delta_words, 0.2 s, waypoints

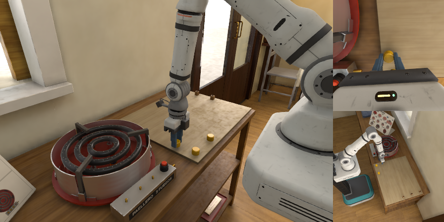R 42 495 691, 0 100 0, 57 0 82, 29. Base. Camera 535, 0 46 89, 100 0 0

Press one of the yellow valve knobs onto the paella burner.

R left 4 up 34 near 11 tipnear 1 close 28 B501500500
